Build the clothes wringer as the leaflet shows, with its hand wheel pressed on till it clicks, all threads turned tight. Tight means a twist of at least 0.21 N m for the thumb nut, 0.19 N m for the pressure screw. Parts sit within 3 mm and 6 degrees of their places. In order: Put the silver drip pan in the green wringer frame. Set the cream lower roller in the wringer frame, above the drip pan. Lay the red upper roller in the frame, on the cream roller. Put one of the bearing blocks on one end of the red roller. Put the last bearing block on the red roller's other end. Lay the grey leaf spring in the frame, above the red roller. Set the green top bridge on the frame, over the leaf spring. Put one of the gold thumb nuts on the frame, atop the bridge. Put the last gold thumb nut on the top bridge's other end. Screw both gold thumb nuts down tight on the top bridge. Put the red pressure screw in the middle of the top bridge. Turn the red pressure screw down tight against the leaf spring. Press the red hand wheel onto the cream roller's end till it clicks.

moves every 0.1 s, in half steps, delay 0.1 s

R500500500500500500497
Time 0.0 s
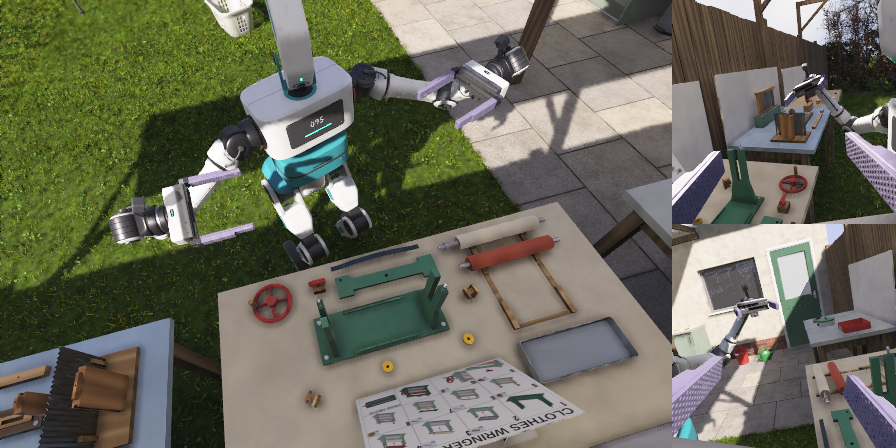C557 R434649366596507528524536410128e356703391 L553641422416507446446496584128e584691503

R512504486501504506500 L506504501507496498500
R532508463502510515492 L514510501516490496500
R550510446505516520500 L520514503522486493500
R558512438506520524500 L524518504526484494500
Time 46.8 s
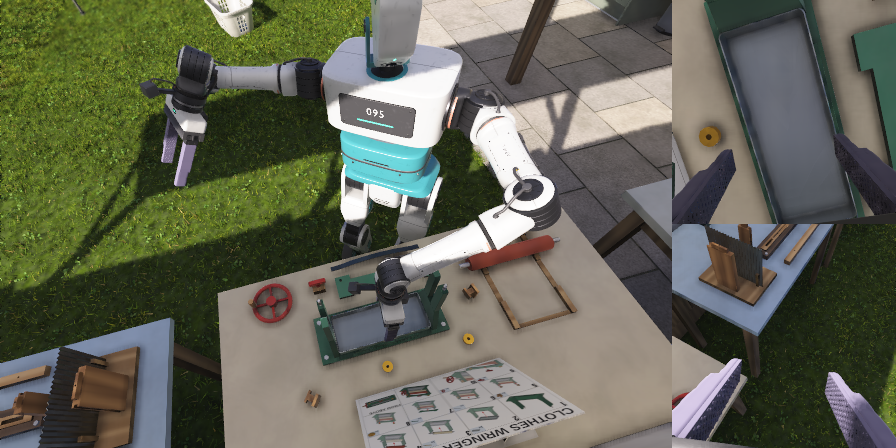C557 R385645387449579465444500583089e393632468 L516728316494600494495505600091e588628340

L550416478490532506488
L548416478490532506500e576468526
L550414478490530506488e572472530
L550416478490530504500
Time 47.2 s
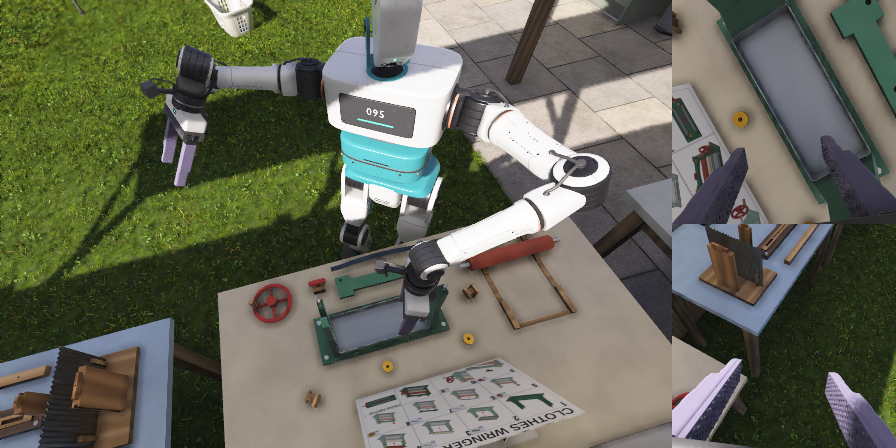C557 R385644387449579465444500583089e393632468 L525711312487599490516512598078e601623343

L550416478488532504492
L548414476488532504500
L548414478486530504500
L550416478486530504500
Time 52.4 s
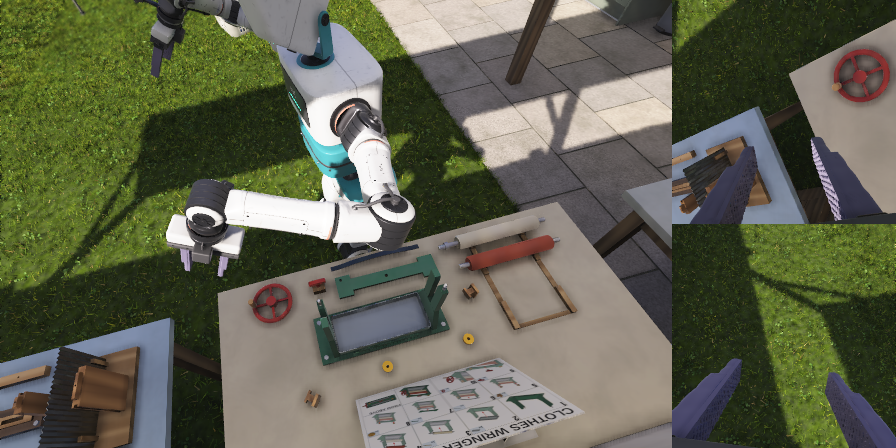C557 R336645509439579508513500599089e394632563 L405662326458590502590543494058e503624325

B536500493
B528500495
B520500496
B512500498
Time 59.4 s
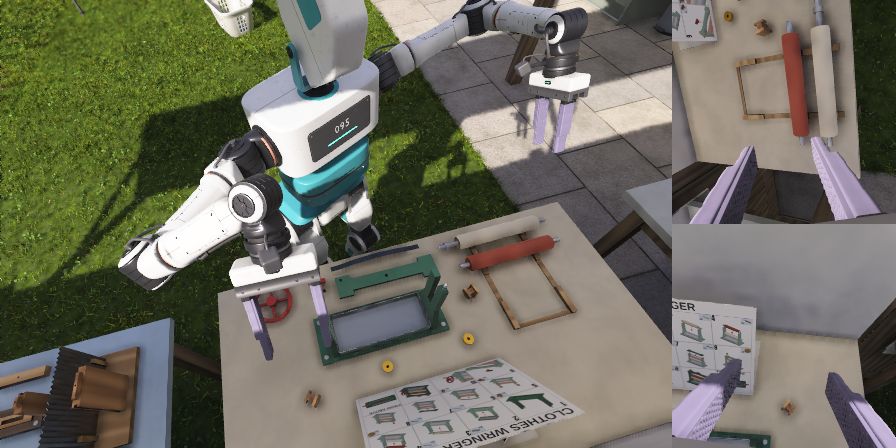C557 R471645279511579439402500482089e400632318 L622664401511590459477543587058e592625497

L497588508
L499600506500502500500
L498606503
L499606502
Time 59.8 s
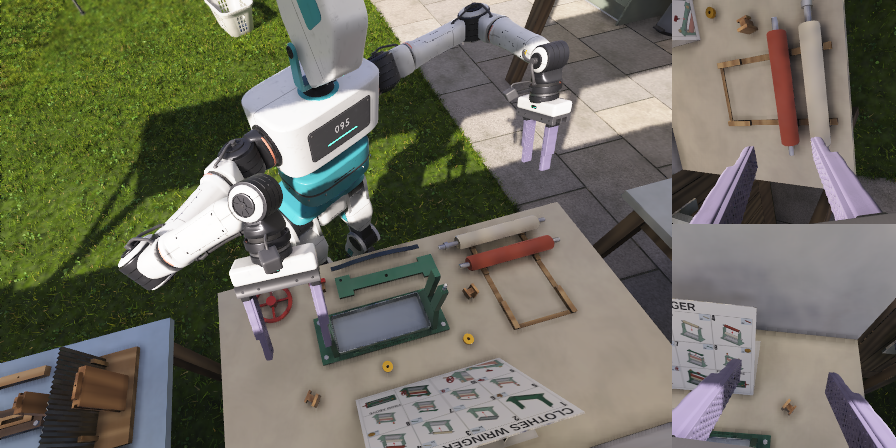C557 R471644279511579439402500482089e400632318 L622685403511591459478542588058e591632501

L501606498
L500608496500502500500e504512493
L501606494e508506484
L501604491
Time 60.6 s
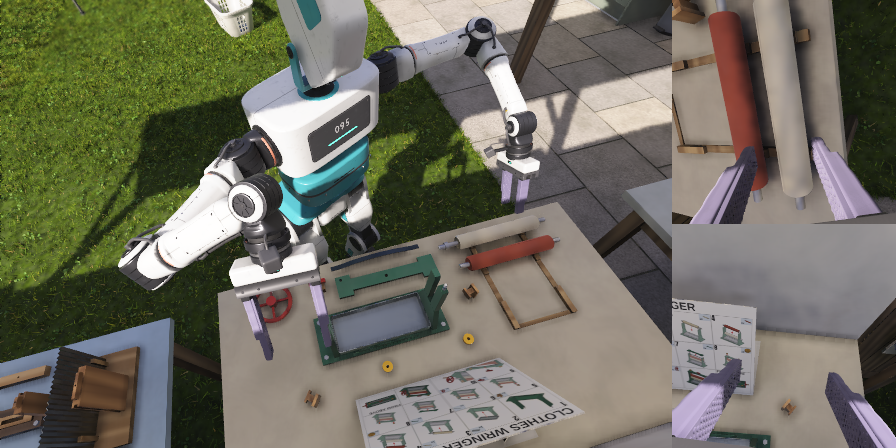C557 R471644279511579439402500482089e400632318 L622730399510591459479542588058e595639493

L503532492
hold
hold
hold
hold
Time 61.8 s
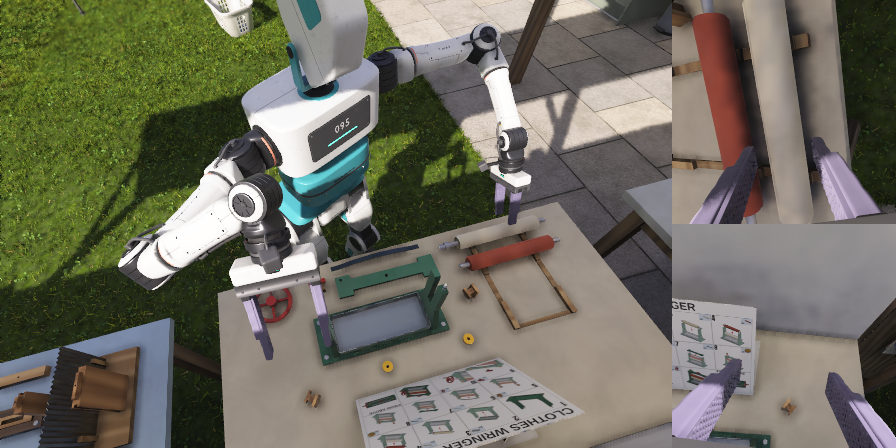C557 R471644279511579439402500482089e400632318 L618737396510591459479542588058e597640488

L485550472
L498546477
L503526488
L500508496
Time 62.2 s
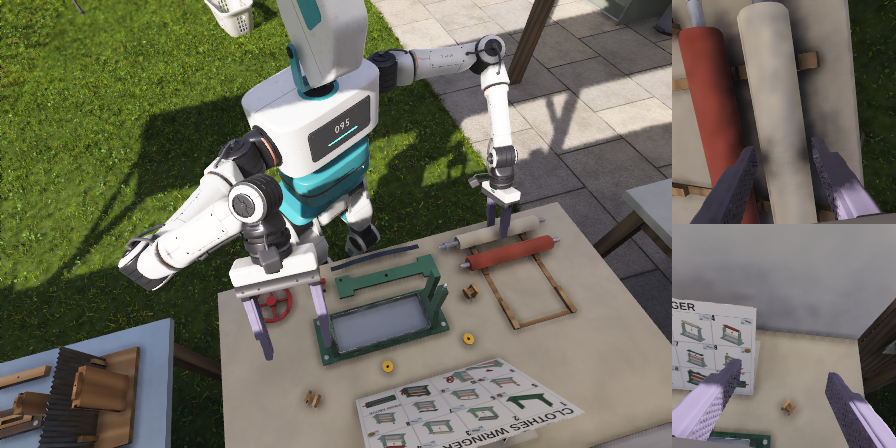C557 R471645279511579439402500482089e400632318 L614749389510591459479542588058e599644478

L500500500
L500500500500500500460
L500500500500500500460
L500500500500500500460
hold
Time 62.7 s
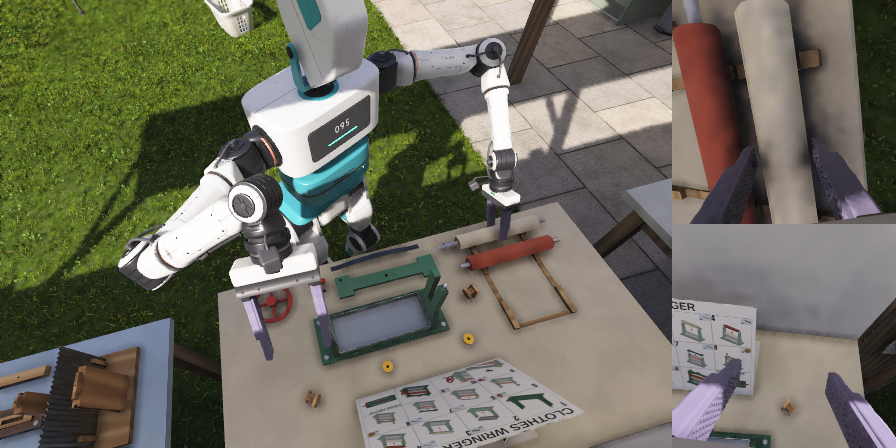C557 R471645279511579439402500482089e400632318 L614749389510591459479542588052e599644478

L500500500500500500460
L500498500500500500490
L500500500500500500490
L500500500500500500490
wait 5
L501468498
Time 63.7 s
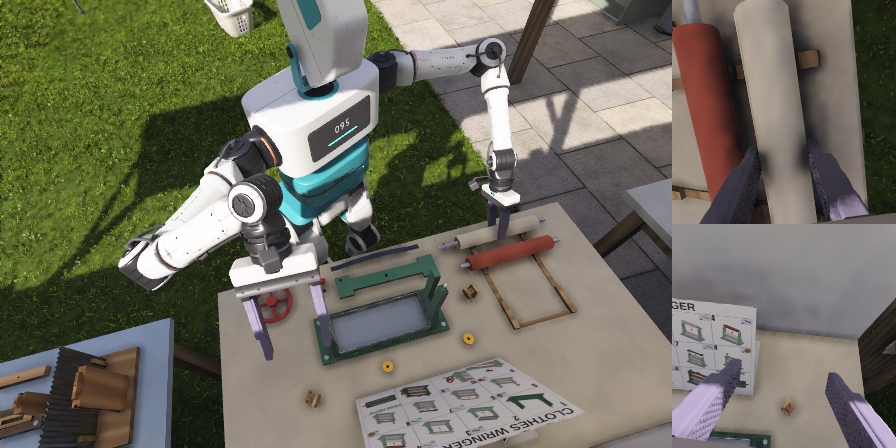C557 R471645279511579439402500482089e400632318 L614749389510591459479542588047e599644478

L501436498
L501402494
L498384499
L499376497
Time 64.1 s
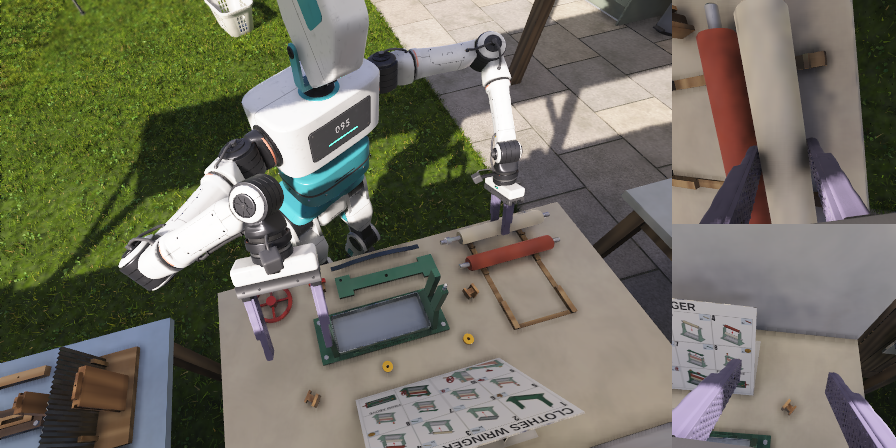C557 R471645279511579439402500482089e400632318 L614738389510591460479541589047e598641482

L494380494
L480388483
L461394471e498466496
L443408460e501464475
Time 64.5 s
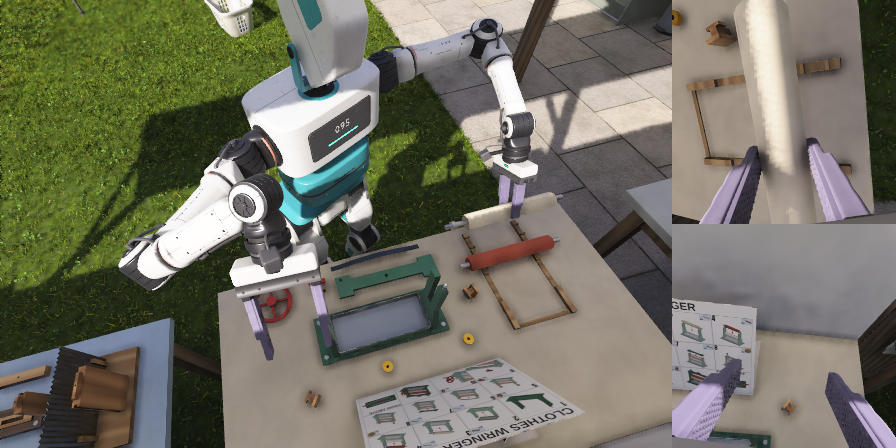C557 R471644279511579439402500482089e400632318 L611711387510591460479542588047e597633487

L430420449e503460462
L422436444e503462450
L417446444e501464442
L414458441e499466433
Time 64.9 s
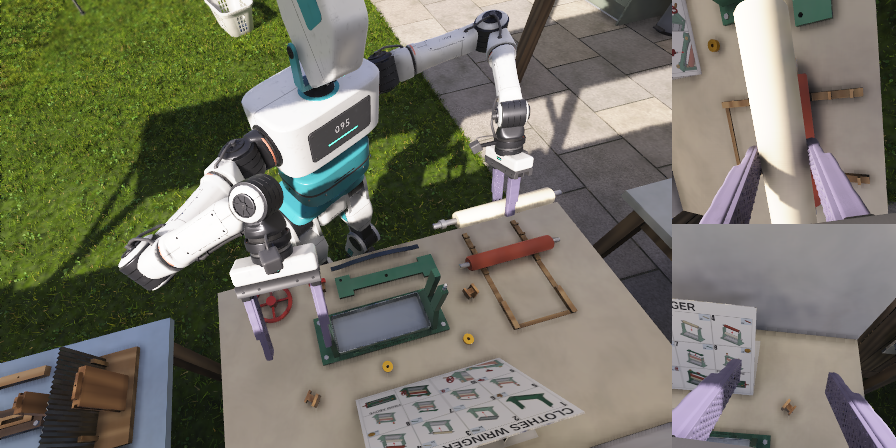C557 R471645279511579439402500482089e400632318 L596696377510591460479542588047e597625476

L412462438e496466427
L409470438e490466418
L409474438e484466417
L411476439e478468415
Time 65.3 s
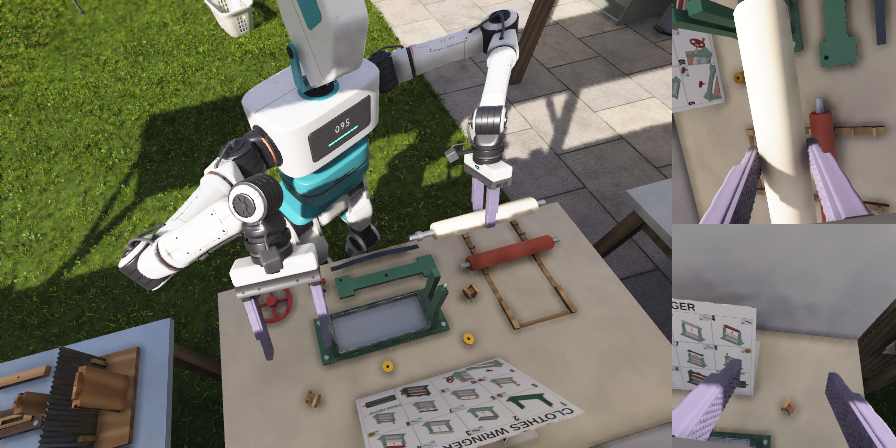C557 R471645279511579439402500482089e400632318 L577689363510591460479542588047e595617458

L411478439e471472414
L409480438e464474414
L408480440e457478414
L408478440e452480418
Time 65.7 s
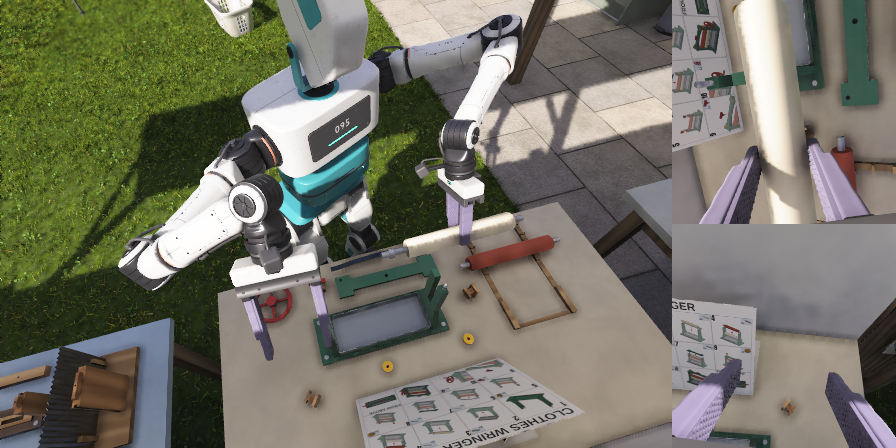C557 R471645279511579439402500482089e400632318 L557686350510591460479542588047e587611438

L409478438e447482419
L411478439e440486422
L409480438e435490426
L409480438e430494430
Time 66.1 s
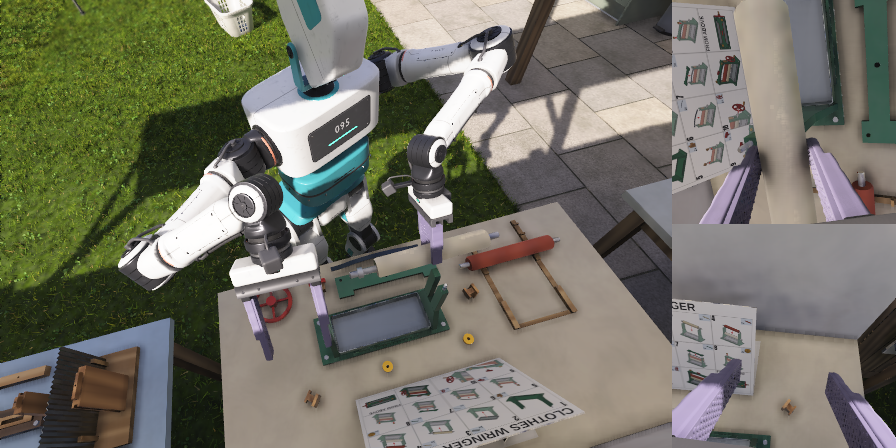C557 R471645279511579439402500482089e400632318 L540683338510591460479541589047e577609424

L409480438e425498435
L409484441e420504439
L415492444e422508444
L440514460e444514461
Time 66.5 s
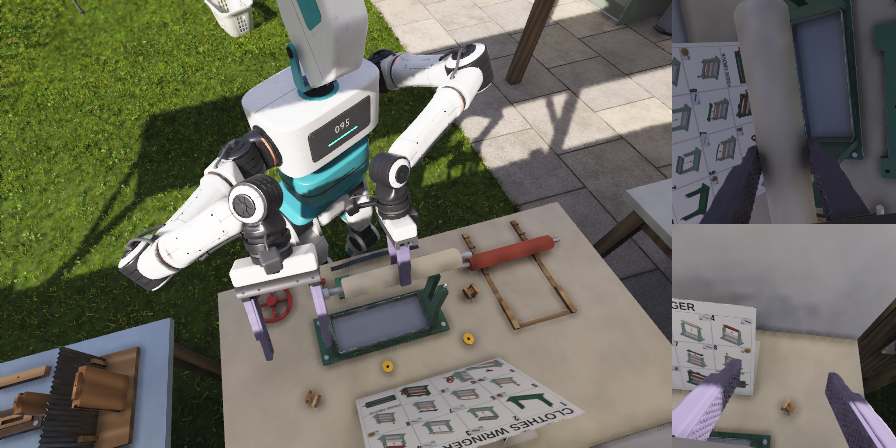C557 R471645279511579439402500482089e400632318 L517679323510591460479541589047e556609406

L469534478
L491528492
hold
hold
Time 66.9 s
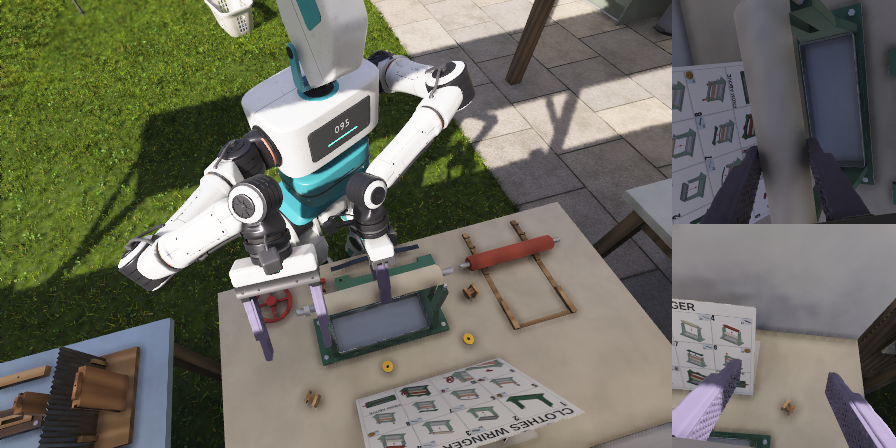C557 R471645279511579440402500482089e400632318 L511685318510591459479542588047e552612402

hold
L501512503
L501526503497500501500
L499526502
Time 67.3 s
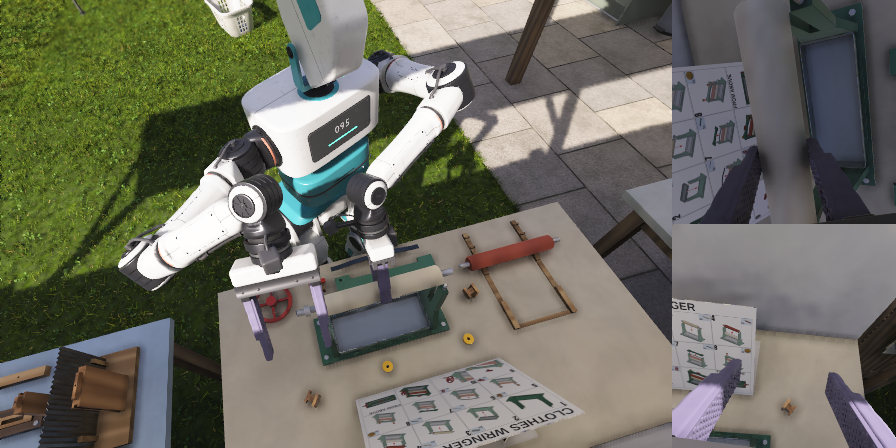C557 R471645279511579439402500482089e400632318 L511687318510591459479542588047e552614402

L500516500
L499512502
L502510501
L502504501
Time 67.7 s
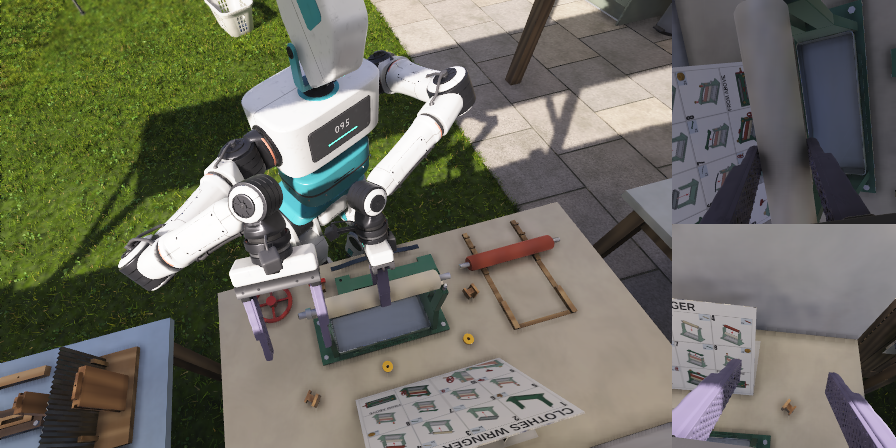C557 R471645279511579440402500482089e400632318 L510692318510590458479543588047e553615401

hold
hold
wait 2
L499526502
L499558502
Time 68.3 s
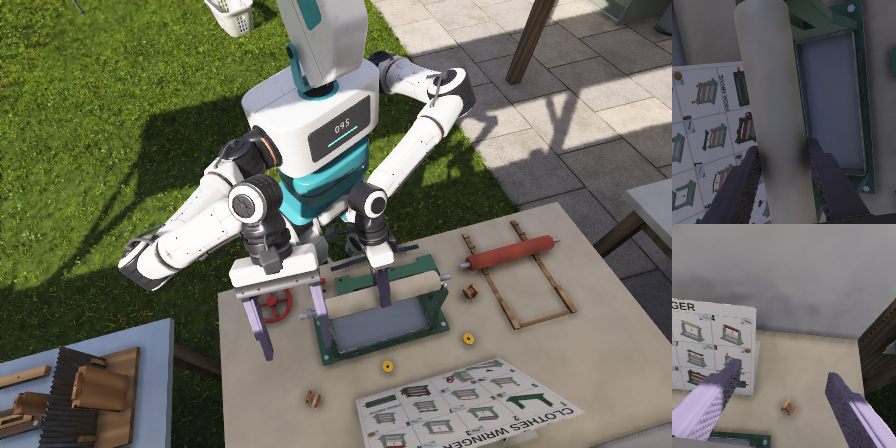C557 R471645279511579439402500482089e400632318 L511693318510590458479543588047e553617401

L497582501
L500590500
L499594502
L499590502
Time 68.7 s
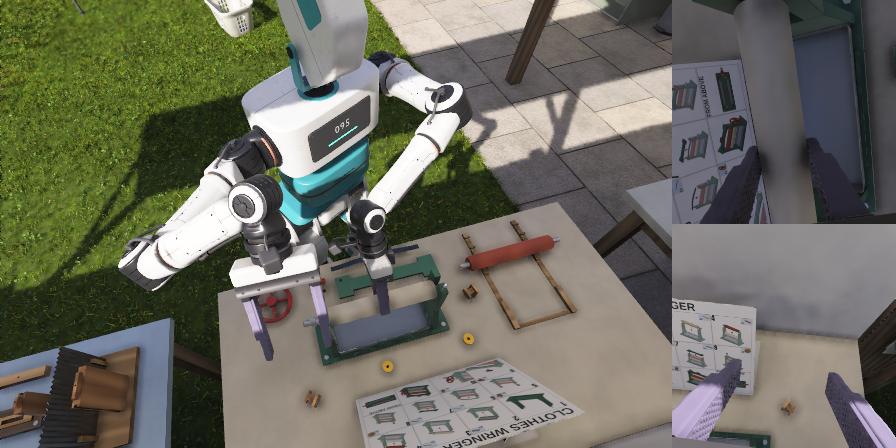C557 R471645279511579440402500482089e400632318 L511712318510590458479543588047e552627397

L499572502
L499550502
L501524503
hold
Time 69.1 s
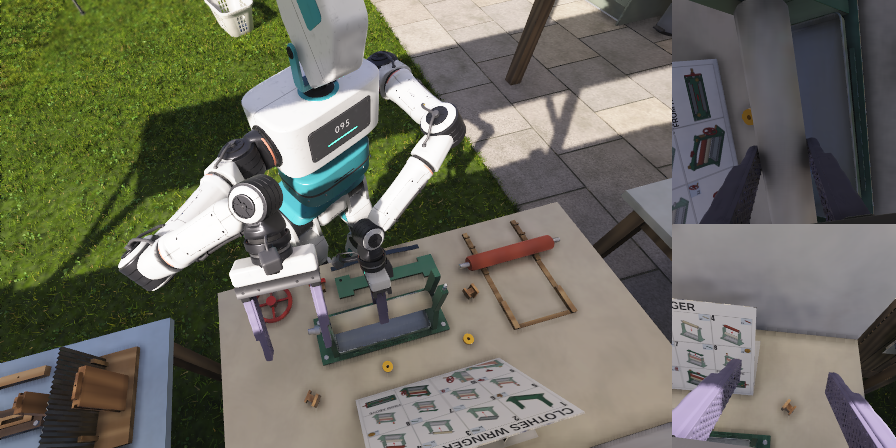C557 R471645279511579440402500482089e400632318 L511727318510590458479543588047e550634396

hold
hold
L500496500
hold
hold
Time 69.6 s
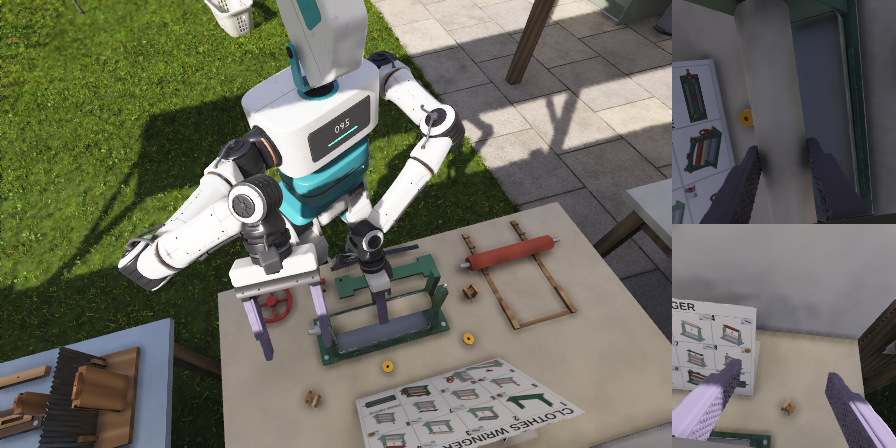C557 R471645279511579439402500482089e400632318 L510727318510590459479543588047e550634396

hold
L500500500498500499514
hold
hold
hold
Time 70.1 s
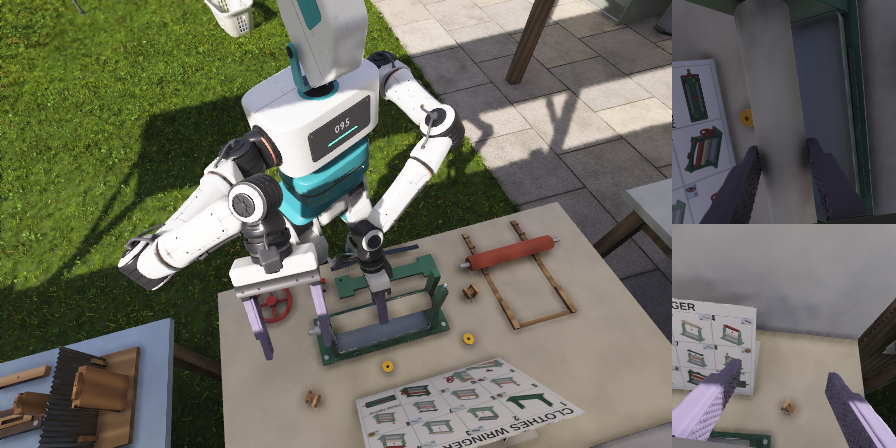C557 R471644279511579439402500482089e400632318 L511727318510590458479543588061e550634396

hold
hold
hold
hold
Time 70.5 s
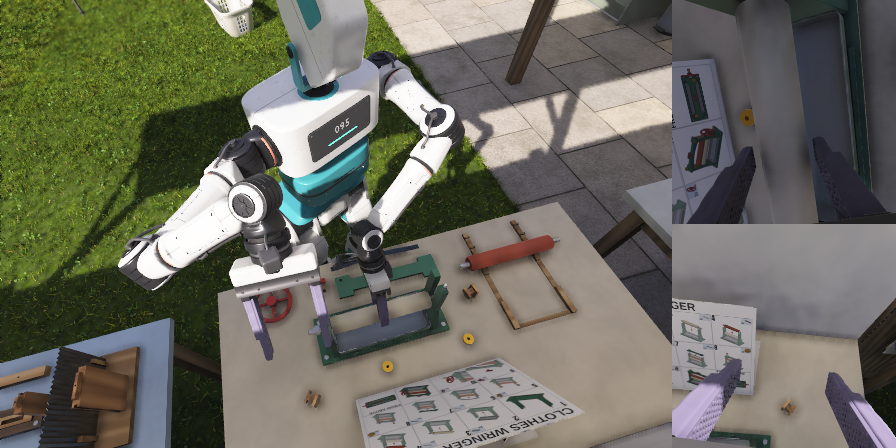C557 R471645279511579439402500482089e400632318 L511727318510590458479543588061e550634396

L497478512502500501500
L494454525
L496434540
L500426552
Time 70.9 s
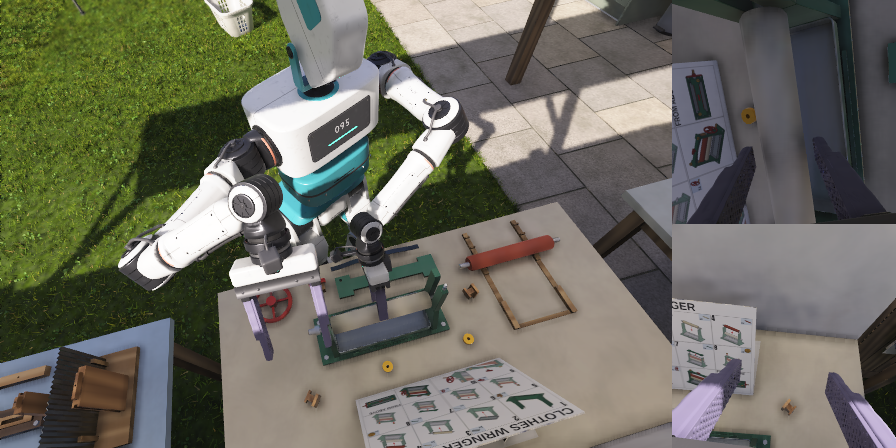C557 R471645279511579439402500482089e400632318 L510719323510590458479543588061e553627398

L520432567
L544448577
L568466576
L584484569e574470570
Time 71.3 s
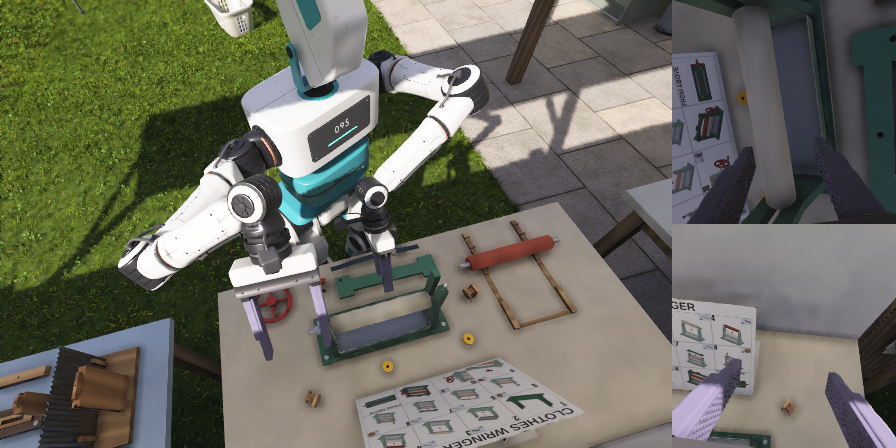C557 R471645279512579439402500482089e400632318 L516707336510590458480543588061e562618405

L594498561e572482573
L598506554e570494577
L600514548e566506576
L601518542e558510577
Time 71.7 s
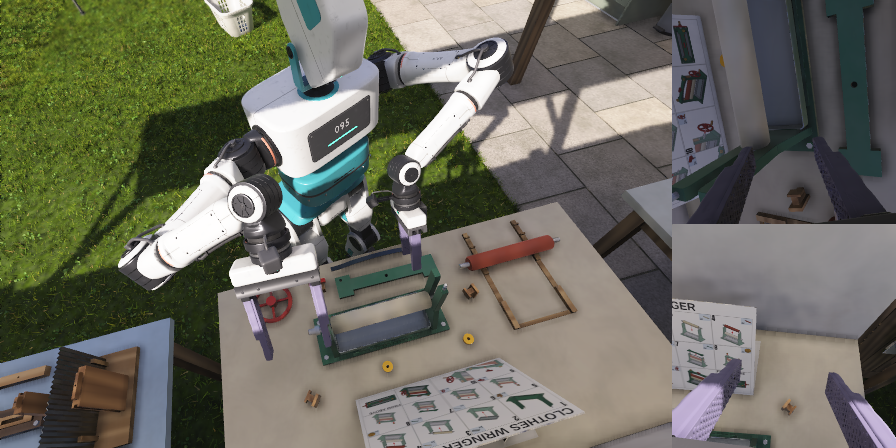C557 R471645279512579439402500482089e400632318 L539707350510590458479543588061e581614426

L602522540e551512577
L604522537e544514577
L603522536e540518579
L603522536
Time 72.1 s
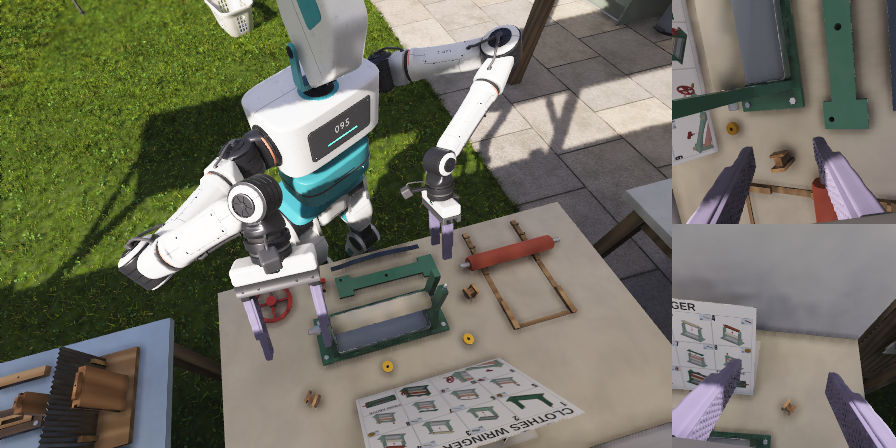C557 R471645279512579439402500482089e400632318 L561712359510590458479543588061e592617443

L601524535e535540581
L603524536
L603524536e522544575
L603524536e514540568
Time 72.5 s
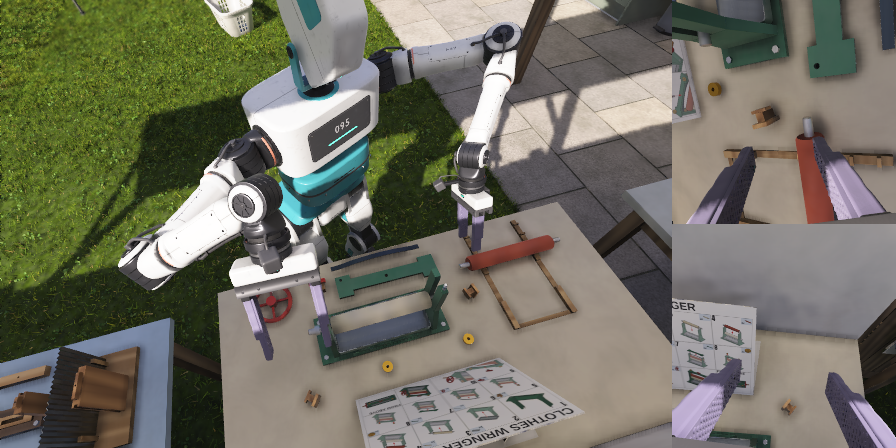C557 R471644279512579439402500482089e400632318 L584717367510590458479543588061e598626461

L603524536
L603524536
L603524536
L601524535
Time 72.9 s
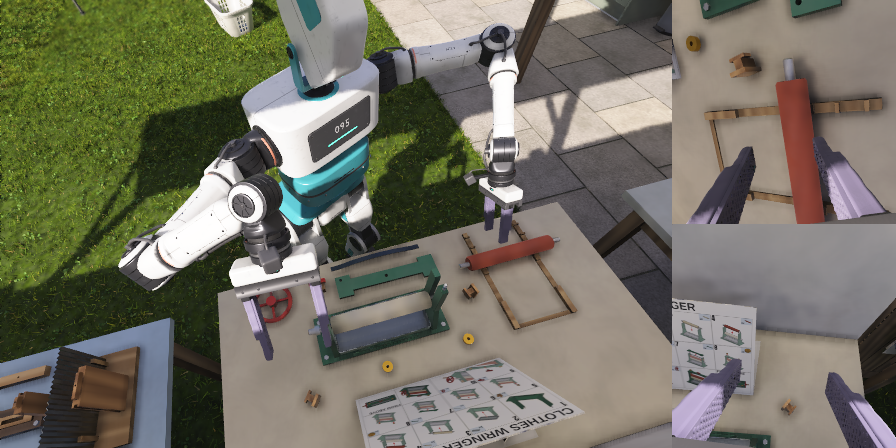C557 R471644279512579439402500482089e400632318 L603722374510590458479543588061e599631470

L600528532
L596534524
L570542508
L538546493
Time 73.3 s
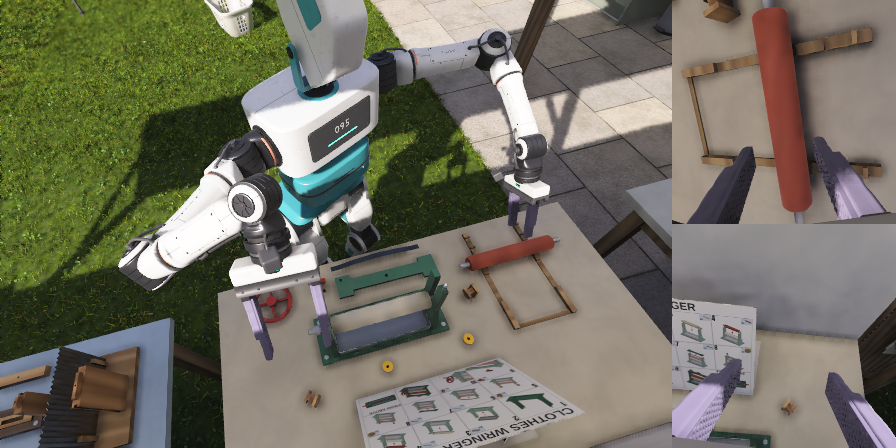C557 R471644279512579439402500482089e400632318 L625729380510590458479543588061e599637474

L514530490
hold
hold
hold
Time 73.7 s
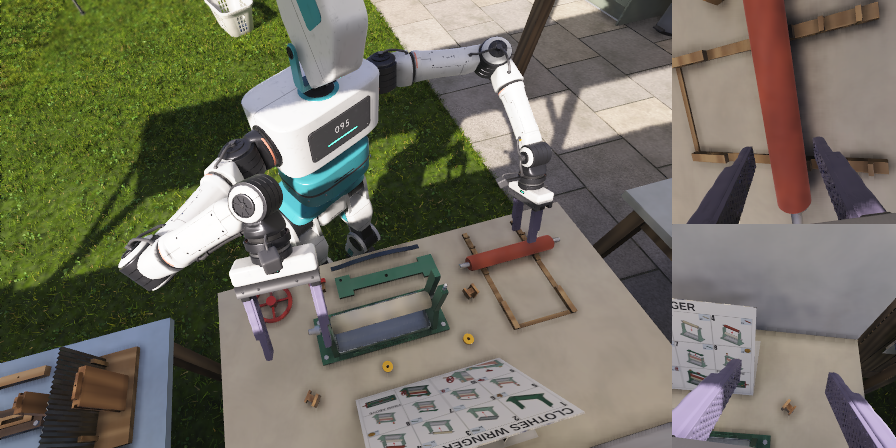C557 R471645279511579439402500482089e400632318 L627734378510590458479543588061e600640471

L477514488e501496484
L457530475e500496469
L456542468
L470550469
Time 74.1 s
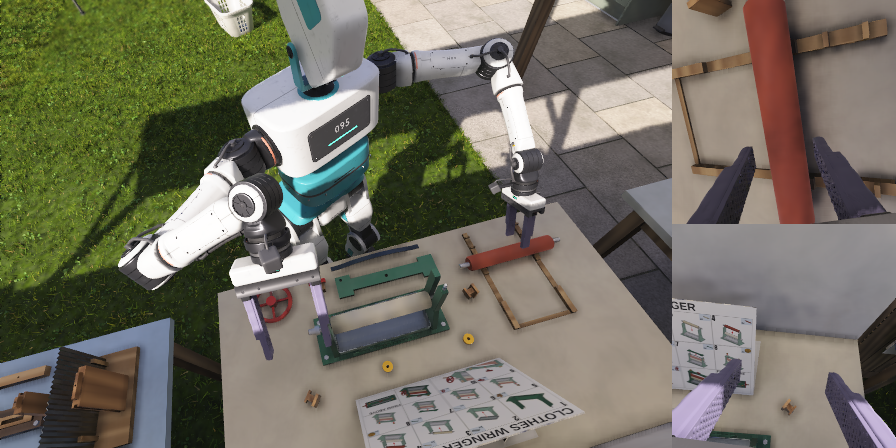C557 R471645279511579439402500482089e400632318 L621740374510590458479543588061e600640465

L485552474
L499546478
L503526488
hold
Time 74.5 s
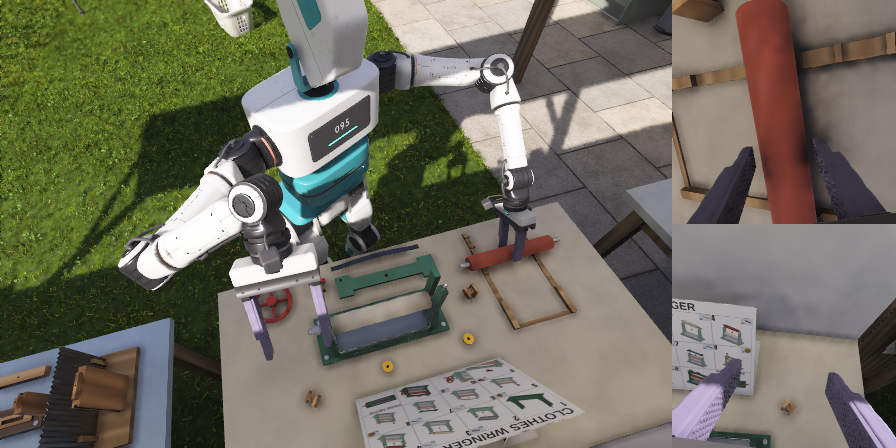C557 R471645279511579439402500482089e400632318 L619749369510590459479543588061e599646458

L500500500
L500500500500500500460
L500500500500500500460
L500500500500500500460
hold
L500500500500500500460
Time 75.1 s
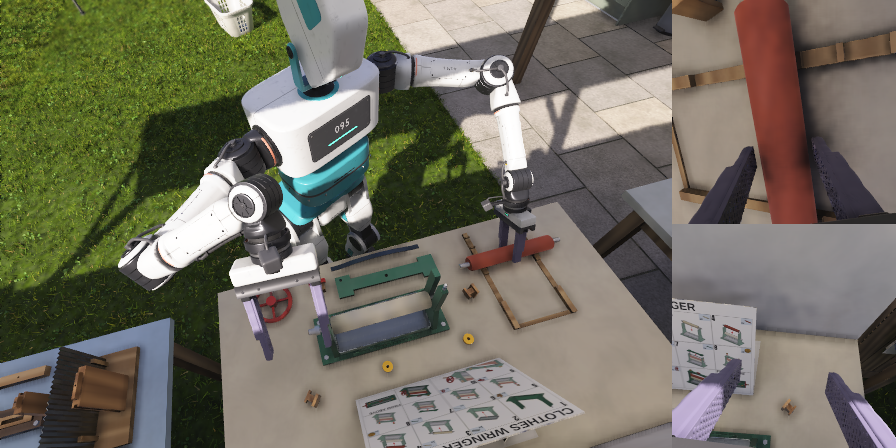C557 R471644279511579439402500482089e400632318 L619749369510590459479543588047e599646458

L500500500500500500490
L500500500500500500490
L500500500500500500490
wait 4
L500470500
L501436498
L503400495
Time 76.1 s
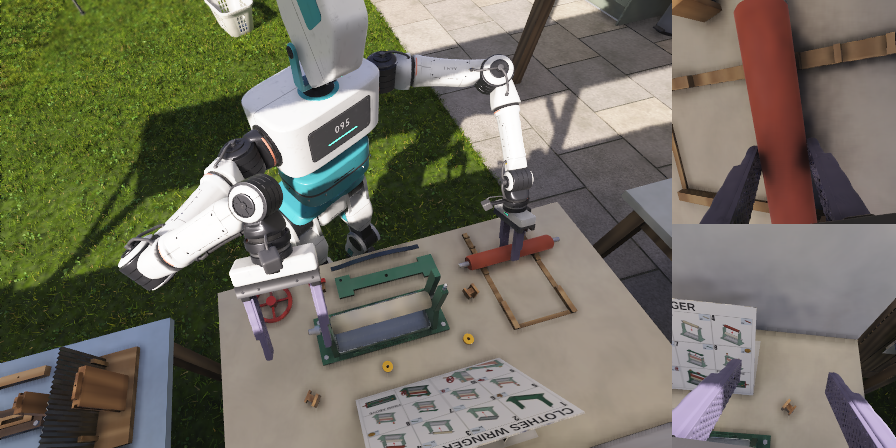C557 R471645279511579439402500482089e400632318 L619748370510591459479542588047e599645459

L499382497
L498376496e498444529
L494380494e496448521
L479386489e495456516
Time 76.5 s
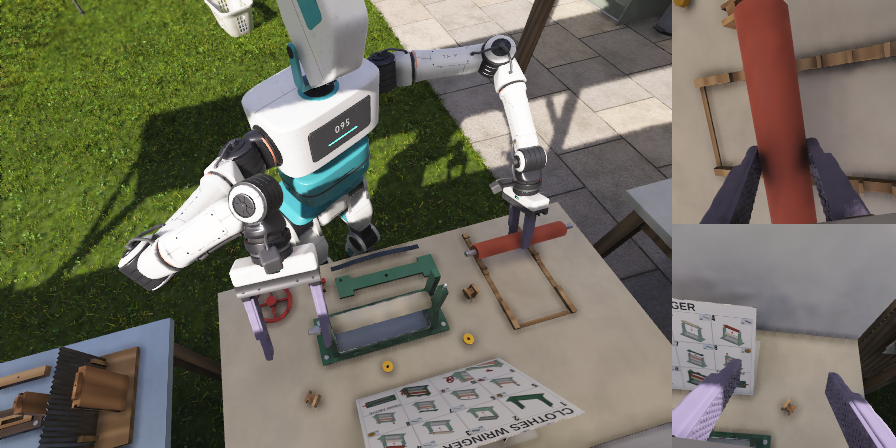C557 R471645279511579439402500482089e400632318 L619722370510591459479542588047e599632466

L459392479e493458503
L441404470e491454492
L428416464e489454479
L418428461e487458471
